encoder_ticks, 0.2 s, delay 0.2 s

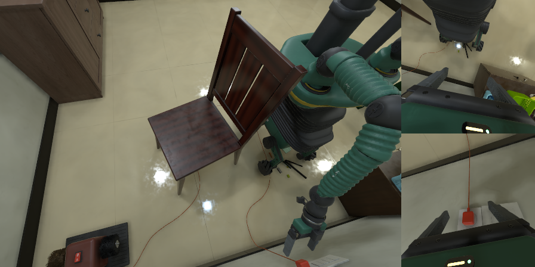R joints 24 67 -6 87 -23 -17 7, 637 -486 550, 62 -25 -74, 18 97 -18, 110. L joints -17 17 0 131 0 32 17, 367 102 699, 0 0 -100, 0 100 0, 110. Torso joints 416. Base. Camera 411 -868 1329, -43 19 -89, 30 95 5
2321,2807,1981,3039,1786,1849,2130,110,1856,2237,2051,3536,2048,2418,2244,110,416,0,0,2048

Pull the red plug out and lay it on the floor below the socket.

2378,2880,1936,3061,1680,1502,2218,110,1856,2238,2051,3536,2048,2418,2244,110,416,0,0,2048
